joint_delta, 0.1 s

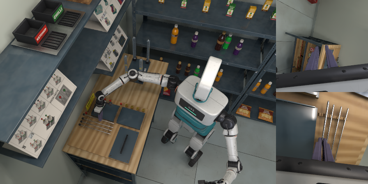R joints 93 63 -109 52 -66 63 -132, 563 -556 48, 28 14 -95, 86 41 31, 5. L joints 33 40 1 98 -100 87 70, 562 266 190, 48 -64 -59, 56 -30 78, 22. Torso joints 390. Base. Camera 943 255 1727, -39 -38 -83, -69 73 -1

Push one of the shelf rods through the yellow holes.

R561503466545481522602495 L501500499499500500500500 B500500500
